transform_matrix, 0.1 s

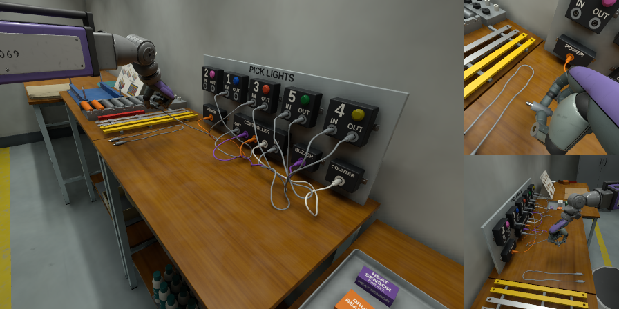R 603 260 134, -20 32 -93, 98 14 -16, 0, tips 17 37 104, 19 57 103, 7 33 70, -8 28 63, -17 31 56. Base. Camera 257 -513 390, 61 64 -46, 74 -67 6
matrix: -0.076 0.977 -0.198 0.603 0.939 0.137 0.315 0.260 0.335 -0.162 -0.928 0.134; gripper: 0.000; thumb: 0.017 0.037 0.104; index: 0.019 0.057 0.103; middle: 0.007 0.033 0.070; ring: -0.008 0.028 0.063; little: -0.017 0.031 0.056
base: 0.000 0.000 0.000

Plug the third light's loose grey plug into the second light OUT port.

matrix: 0.198 0.974 -0.111 0.630 0.914 -0.143 0.381 0.261 0.355 -0.177 -0.918 0.146; thumb: 0.022 0.062 0.084; index: 0.025 0.036 0.084; ring: -0.009 0.028 0.063; little: -0.016 0.031 0.056
